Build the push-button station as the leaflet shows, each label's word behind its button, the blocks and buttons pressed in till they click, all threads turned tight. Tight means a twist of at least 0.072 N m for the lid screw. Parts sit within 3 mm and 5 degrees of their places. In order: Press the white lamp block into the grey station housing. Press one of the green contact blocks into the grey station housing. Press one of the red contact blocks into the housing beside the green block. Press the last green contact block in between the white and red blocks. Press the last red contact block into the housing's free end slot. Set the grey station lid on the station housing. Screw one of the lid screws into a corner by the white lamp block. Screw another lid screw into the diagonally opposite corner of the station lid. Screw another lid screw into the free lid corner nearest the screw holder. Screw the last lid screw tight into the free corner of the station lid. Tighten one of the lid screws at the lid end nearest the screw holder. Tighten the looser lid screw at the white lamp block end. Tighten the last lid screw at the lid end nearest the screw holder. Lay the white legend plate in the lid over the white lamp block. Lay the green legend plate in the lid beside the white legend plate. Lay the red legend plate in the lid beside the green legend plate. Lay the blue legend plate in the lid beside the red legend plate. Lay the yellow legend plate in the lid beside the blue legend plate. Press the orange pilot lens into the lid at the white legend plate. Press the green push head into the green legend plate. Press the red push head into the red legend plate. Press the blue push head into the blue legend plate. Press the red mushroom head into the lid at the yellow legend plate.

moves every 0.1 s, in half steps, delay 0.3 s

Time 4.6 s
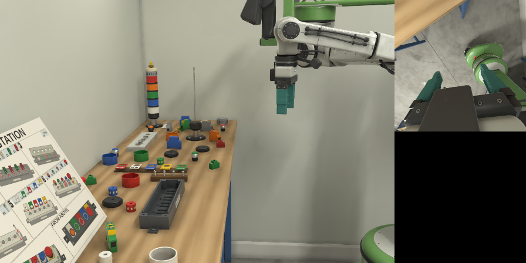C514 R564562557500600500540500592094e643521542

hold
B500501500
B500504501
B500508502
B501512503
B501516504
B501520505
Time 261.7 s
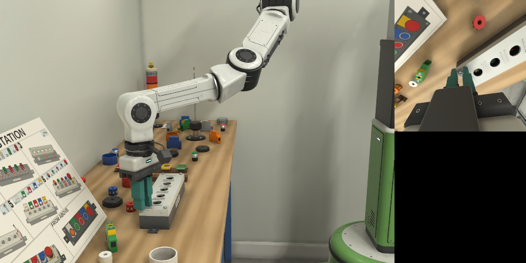C514 R465603481500600500536500593015e529528535

R500500500500486500500
hold
R500498500
hold
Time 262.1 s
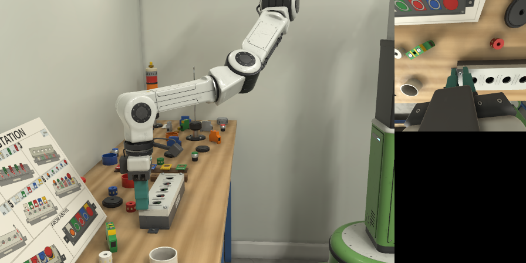C514 R464603481500600500492500600009e529529536

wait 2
R500498500500546500500
R500498500500590500500
R500498500500606500500
R502498500500608500500
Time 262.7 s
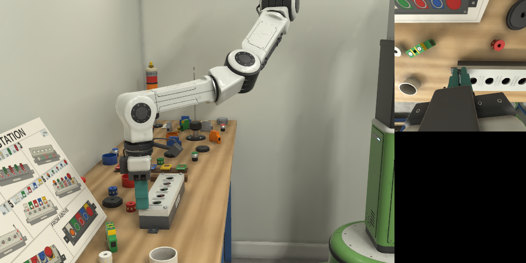C514 R464603481500600500496500600008e529529535

R500498500500610500500
R500498498500610500500
R500498498500608500500
R500498498500608500500
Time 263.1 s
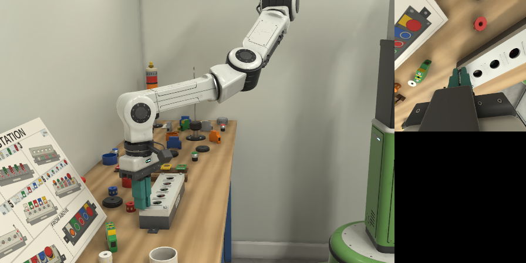C514 R464603481500600500568500573008e530527533

R500498498498610500500
R498498498498610502500
R498498498500608502500
R498498498500608500500
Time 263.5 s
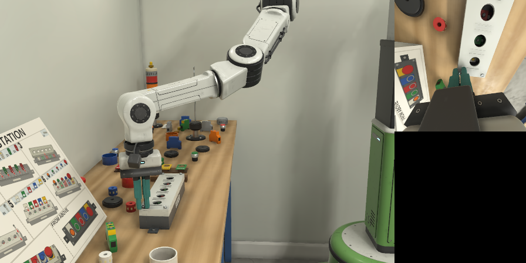C514 R464603481500600500600500500008e531524532

R498498498498610502500
R498498498500610502500
R498498498500608502500
R496498498500608502500e498496500
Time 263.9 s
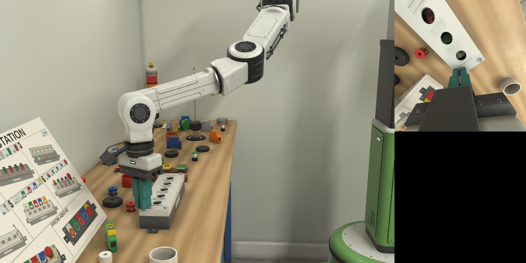C514 R465603481501600500568500427008e532522530

R496498500500610502500
R496498500500610502500
R496498500498610502500
R496498500500608502500
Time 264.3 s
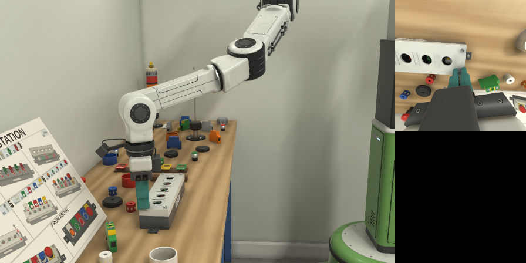C514 R465603481500600501494501400008e531520529

R498498500500608500500
R498498502500610500500
R498498502500610500500
R498498502500610500500
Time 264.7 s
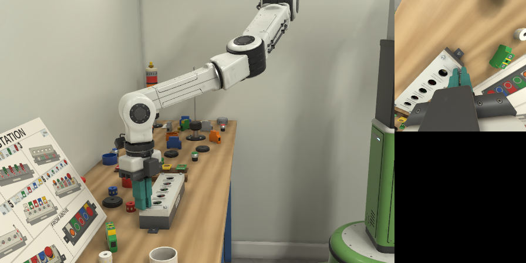C514 R465603481500600500423500436008e531518528

R498498502500610500500
R498498502500608500500
R500498502502608500500
R500498502502602500510
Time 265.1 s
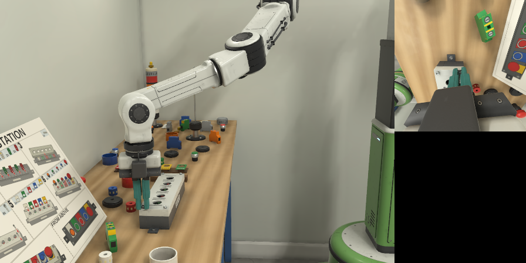C514 R464603481500600500403500523008e531516527

R500498502500572500508
R500498502500538500500
hold
hold
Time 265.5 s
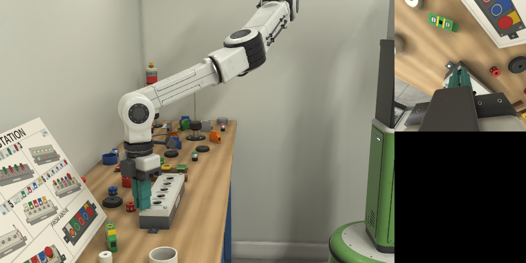C514 R464603481500600500437500578008e531515527

R502498500500500500500
hold
hold
hold
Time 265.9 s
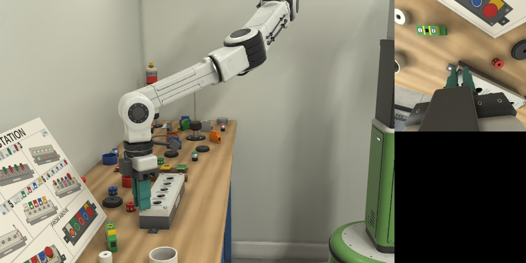C514 R464603481500600500446500584016e531514527

R500500500500454500500
R500500500500408500500e500512504
R500500500500392500500
R500498500500392500500
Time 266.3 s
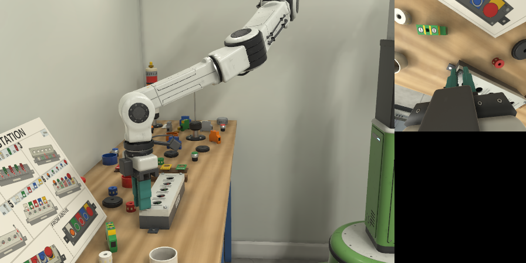C514 R464603481500600500435500576016e531514527

R500498500500392500500
R500500500500392500500
R500500500500392500500
R500500502500392500500
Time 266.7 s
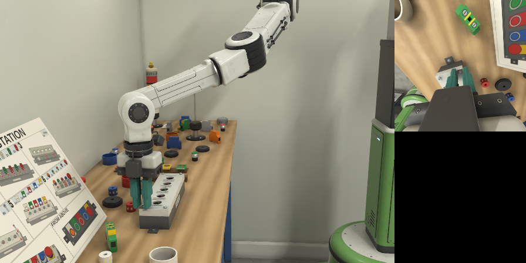C514 R464603481500600500400500495016e531516527

R500500500500390500500
R500500500500390500500e504512508
R500498500500392500500
R502498500500392500500
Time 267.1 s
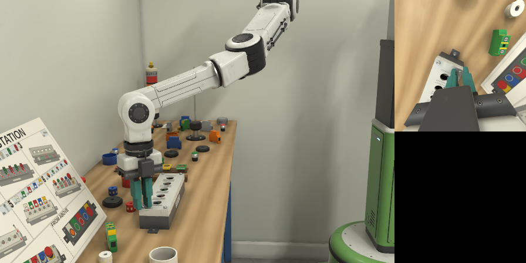C514 R464603481500600500428500431016e531518528

R500500500498392500500
R500500500498390500500
R500500500500390500500
R500500502500392500500
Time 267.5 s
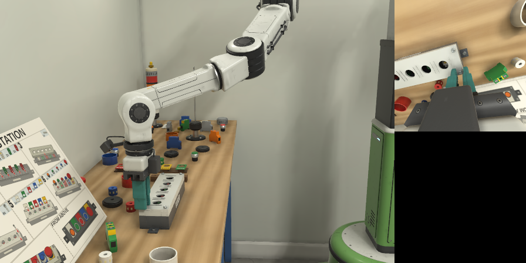C514 R464603481500600500511500401016e531520529

R500500500500392500500
R500498500500392500500
R502498500500392500500e498516510
R502500500500390500500
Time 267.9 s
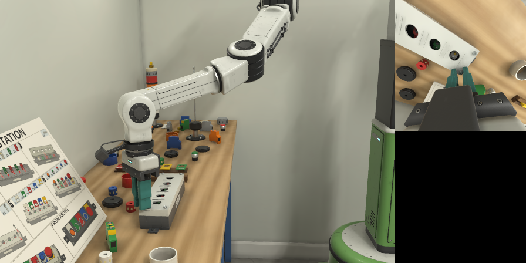C514 R464603481500600500573500432016e531522530

R500502500500390500500
R500500500500392500500
R500500502500392500500
R500500502500392500500
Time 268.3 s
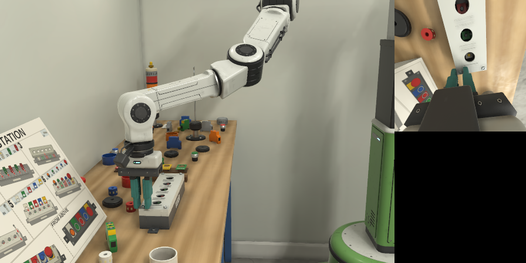C514 R464603481500600500600500507016e531525532

R500500500500392498500
R500500500500392498500
R498500500500390500500
R500500502500396500484
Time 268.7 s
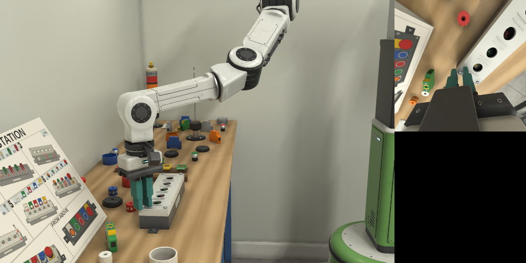C514 R464603481500600500555500583016e529527534

R500500500500430500500
R500500500500464500500
hold
R500498500498496500500
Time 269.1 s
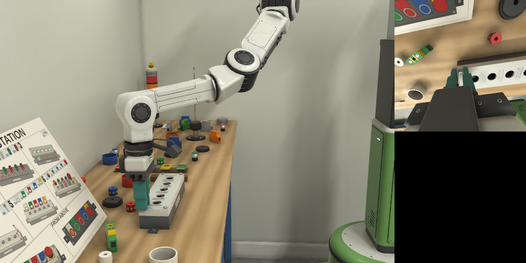C514 R464603481500600500499500600016e528529536

R500498500
R500498500500500500500
hold
hold
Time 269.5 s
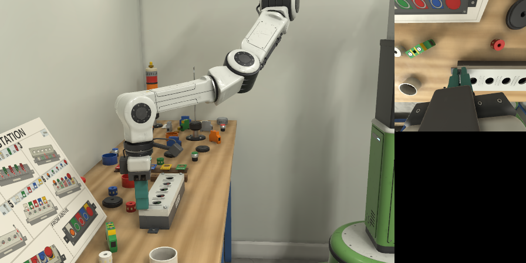C514 R464603481500600500492500600007e528529536

R500498500500544500500
R500498500500588500500
R500498500500602500500
R500498500500604500500
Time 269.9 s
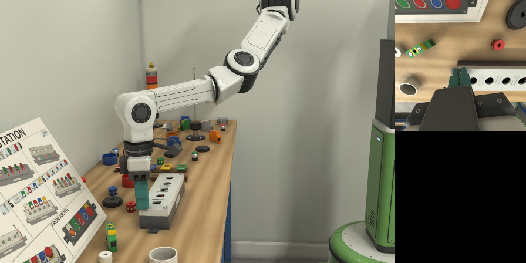C514 R464603481500600500505500600007e528529536

R500498500500604500500
R500498500500604500500
R500498498500604500500
R500498498500604502500
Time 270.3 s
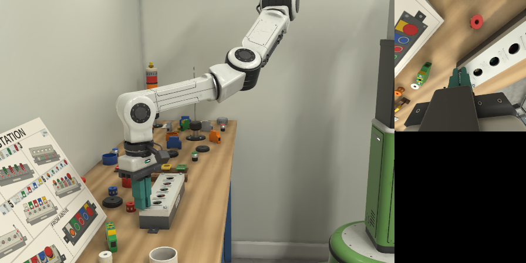C514 R464603481500600500580500560007e530527534

R500498498500604502500
R498498498500604500500
R498498498498604500500
R498498498498604502500
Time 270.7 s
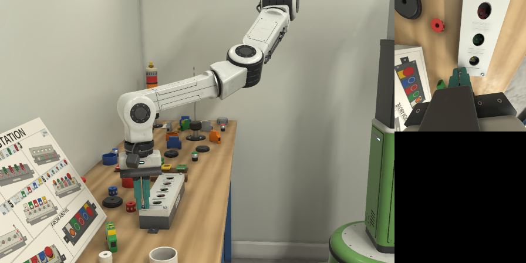C514 R464603481500600500600500497007e531525532

R498498498500604502500
R498498498500604502500
R498498498500604502500
R498498498500604502500
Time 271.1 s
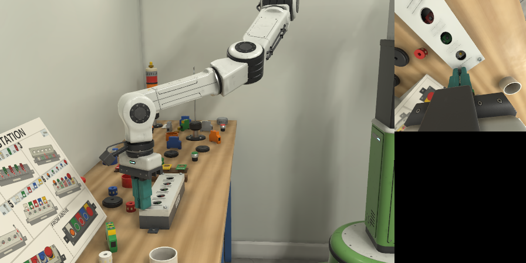C514 R465603481500600500561500421007e531522530

R498498500500604502500
R498498500500604500500
R498498500500604500500
R500498500500606500500
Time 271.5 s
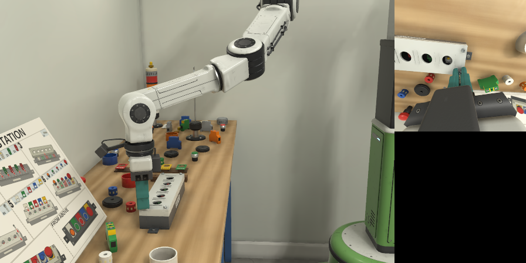C514 R464603481500600500498500400008e532520529

R500498500500606502500
R500498498500604500500
R500498498500604500500
R498498498500606500500
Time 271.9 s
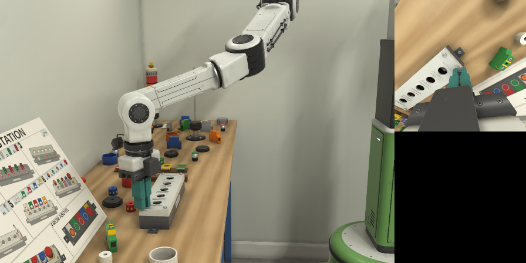C514 R464603481500600500428500430007e531518528

R498498500500606502500e504500498
R498498500500604502500
R500498500498604502500
R500498500498600500510
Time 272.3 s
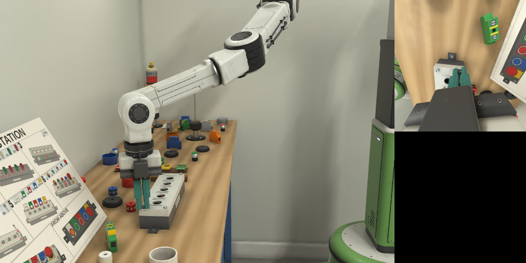C514 R464603481500600501400500501007e531516528

R500498500500570500509
R498498500500536500500
R500498500500514500500
hold
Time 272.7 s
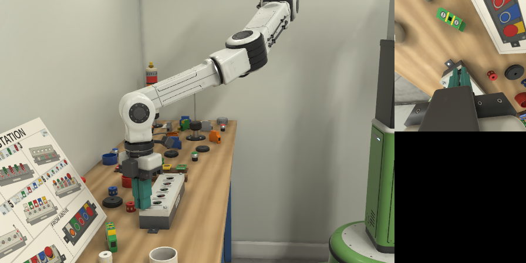C514 R464603481500600500424500565008e531515527

hold
R500500500
hold
hold
hold
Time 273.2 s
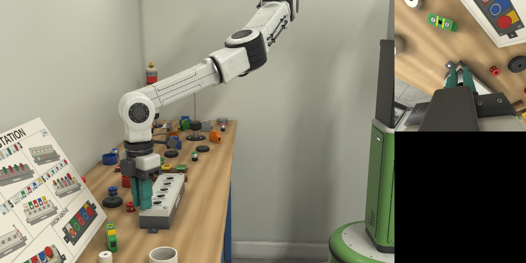C514 R464603481500600500426500568016e531515527

R502482504500494500500
R504466508500484500500
R509464524500466500500
R515472542500446500500
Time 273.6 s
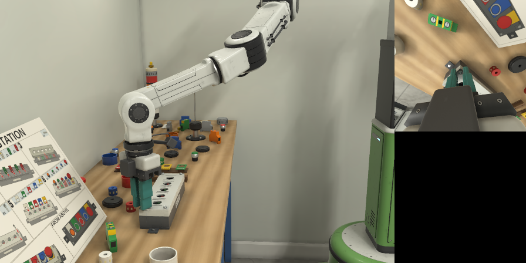C514 R464602481500600500425500566016e532515526

R519480552500428500500e560510485
R521486556502418500500e556520493
R519492558502412500500
R519494556500408500500
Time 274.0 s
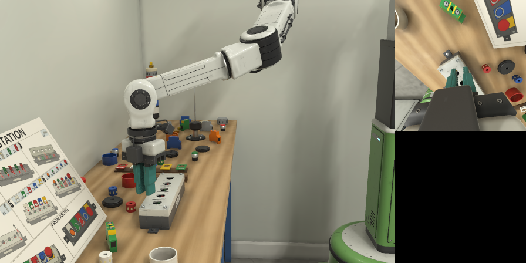C514 R467595489500600500406500534016e544514522

R517496554500408500500
R517498552502408500500e534536511
R517498550502408500500e530542515
R517500550500408500500e528544519
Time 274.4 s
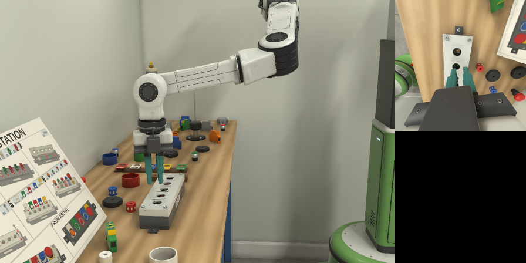C514 R471594501500600500405500468016e553519522

R517500550500408500500e524544521
R517500550500408500500e523548526
R519502552500408500500e521552532
R519502554502408500500e519554538
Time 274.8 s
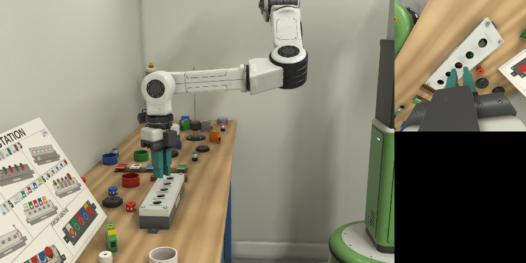C514 R476594513500600500455500411016e560528526

R519504558502410500500e517556542
R519506558500412498500e517546536
R519508560500420498500e519530524
R521510558500432500500e522514512
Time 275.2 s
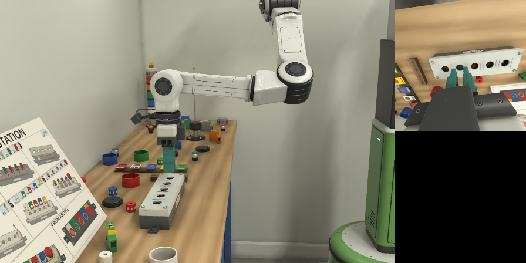C514 R479594523499600500513500401016e565540533

R519518554500456500500e520512512
R515524544500476500500e514506508
R509526528e508498500
R504522508e504492494
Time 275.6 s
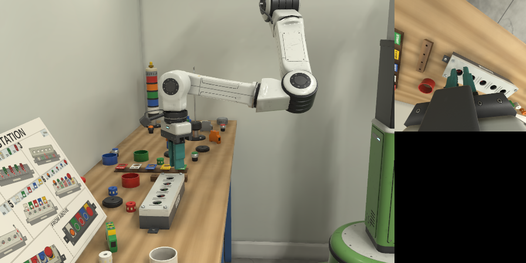C514 R484597535499600500558500419016e569545537

R502518500e500494494
R500512500e498500498
R500506500
R500504500500500500484
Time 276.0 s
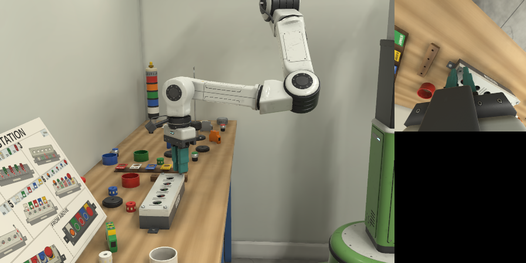C514 R485602539500600500561500421016e571544537

hold
R500500502
hold
hold
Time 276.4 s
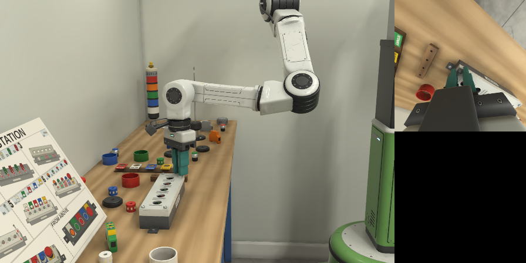C514 R485603539500600500561500421016e571545537

hold
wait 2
R500500500500546500500
R500500500500592500500
R500500500500610500500e493442456
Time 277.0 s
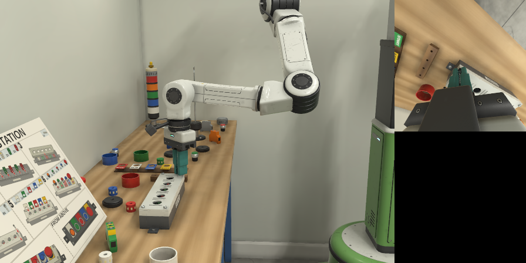C514 R485603539500600500561500421007e571545537

R500498500500610500500
R500500500500610500500
R500500500500610500500e483446466
R500500500500610500500
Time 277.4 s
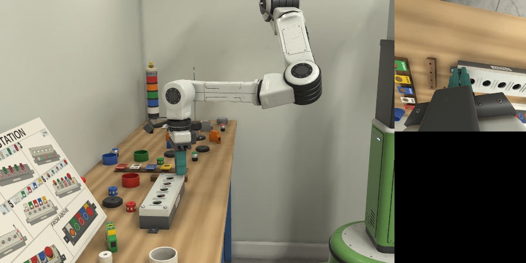C514 R485603539500600500501500400007e569533528

R500498500500612500500
R500498500500612500500e477448476
R500498500500612500500
R500498500500610500500
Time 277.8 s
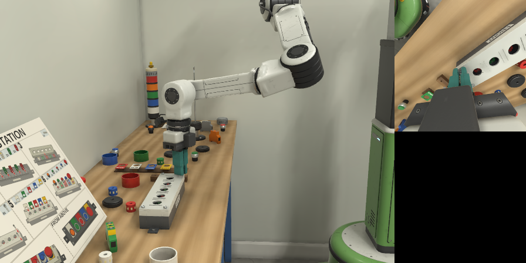C514 R485603539500600500428500431007e566520521

R500498498500610500500
R500498500500612500500e474450487
R500498500500612500500
R500498500500612500500
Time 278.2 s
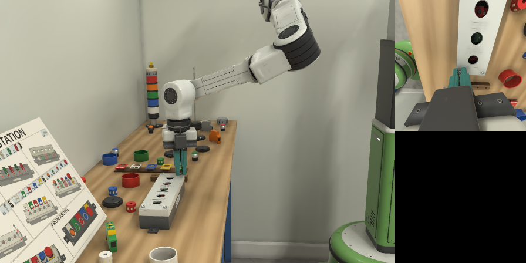C514 R485603539500600500400500507007e560509517

R500498500500612500500e470454495
R500498500498612500500
R500498500498604500510
R500498500500572500508e488476498
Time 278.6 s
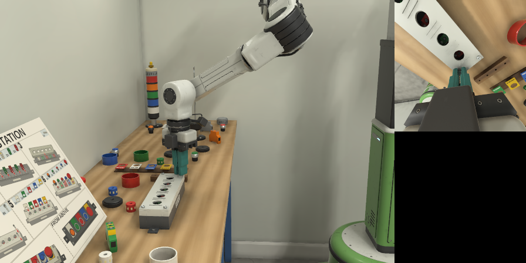C514 R485603539500600501447500585007e554498515

R502498500500538500500e500502500
R502498500500514500500
hold
R500500500
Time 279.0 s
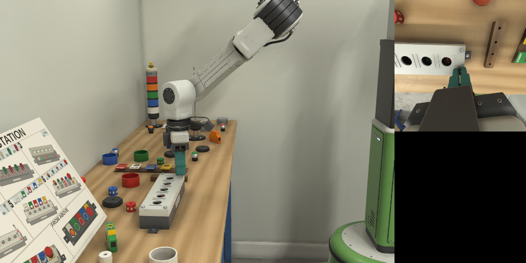C514 R485603539500600500497500600016e550493515

hold
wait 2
R500486500500492500500
R500472496500478500500
R500470486500458500500
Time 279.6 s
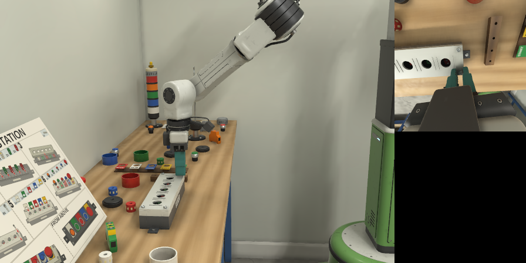C514 R485603539500600500500500600015e550494515

R497474476500438500500
R497480470500422500500e528512497
R497486466500410500500e528524499
R495492466500406500500e522528502
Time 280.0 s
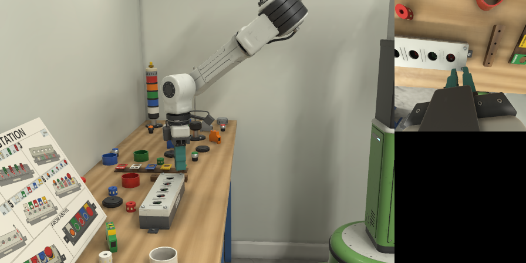C514 R485597536500600500471500596015e553492514

R495494468500404500500e520522502
R497494470500404500500e518526504
R497494470500404500500
R497496472500404500500
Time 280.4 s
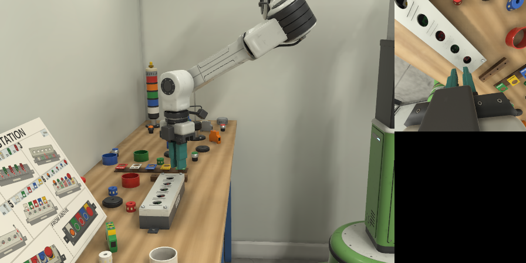C514 R484595529500600500416500554015e559497514

R497498472500404500500
R495498472500404500500
R497498472500404500500e510530506
R497498474500404500500e512532508
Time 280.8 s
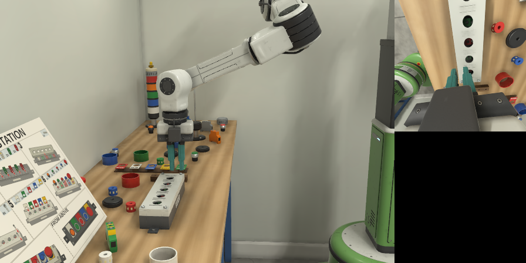C514 R483594522500600500403500476015e562502515

R497498474498404500500e508530508
R497498474498404500500e506526508
R497500476500404500500e504526508
R497498474500404500500e502524508
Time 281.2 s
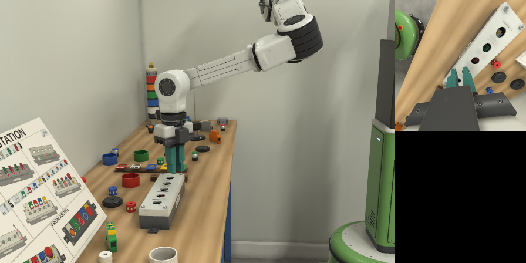C514 R482594517500600500436500423015e564508517

R497498474500404500500e502528510
R497498474500402500500
R497500476500402500500
R497500476498404500500
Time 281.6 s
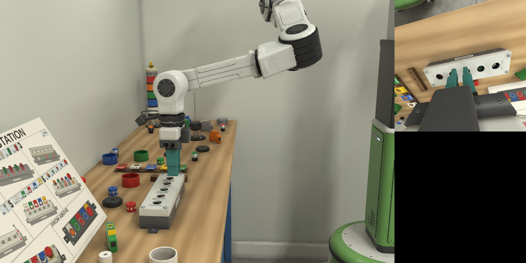C514 R482594511500600500503500400015e565514518

R497500474498404500500
R497500474500404500500
R495500474500404500500
R497500474500404500500e490528514
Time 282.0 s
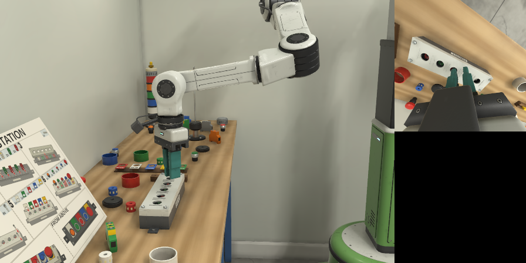C514 R481594506500600500569500428015e564519521

R497500472500404500500e488528514
R497502472500404500500
R495502470498404500500
R497500468498404500500
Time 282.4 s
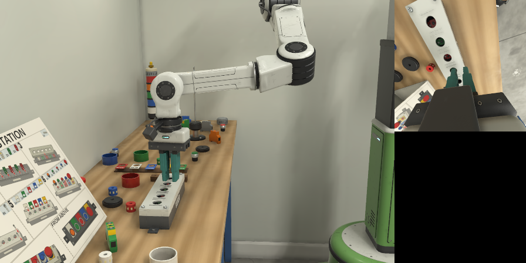C514 R480594500500600500600500492015e562525524

R497502468500404500500
R495504466500404500500
R495506464500406500500
R495506464500412500500
